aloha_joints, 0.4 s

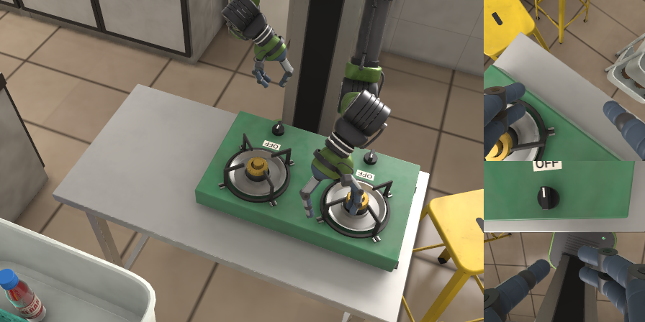R joints -36 4 132 50 -108 135, 312 73 206, -5 16 -99, 33 -93 -16, 28, tips 0 -23 145, 12 22 147, -12 22 146. L joints 27 24 112 28 -96 116, 602 450 253, 28 32 -91, 75 -66 0, 79, tips 0 49 145, 12 -47 147, -12 -47 146. Torso joints 647. Base. Camera 1209 673 1211, -48 -38 -79, -63 77 1
[0.466, 0.410, 1.949, 0.496, -1.680, 2.024, 0.62, 0.000, 0.049, 0.145, 0.012, -0.047, 0.147, -0.012, -0.047, 0.146, -0.629, 0.061, 2.307, 0.874, -1.889, 2.353, 0.22, 0.000, -0.023, 0.145, 0.012, 0.022, 0.147, -0.012, 0.022, 0.146, 0.647, 0.000, 0.000, 0.000]

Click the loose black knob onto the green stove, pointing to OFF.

done
